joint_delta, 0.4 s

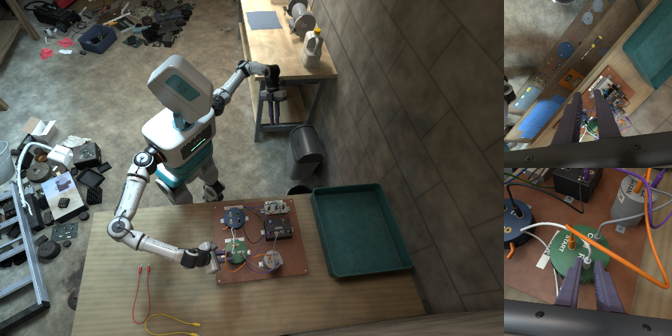R joints 89 62 -97 84 -61 52 130, 579 -272 88, 33 55 -77, 86 -50 1, 20. L joints 76 102 -38 119 -58 87 122, 354 365 320, 45 -36 -82, 89 18 41, 20. Torso joints 375. Base. Camera 790 -489 1411, -28 44 -86, 79 62 6

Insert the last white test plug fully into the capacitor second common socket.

R539553518524505561500500 L500501500500500499500500 B500500500
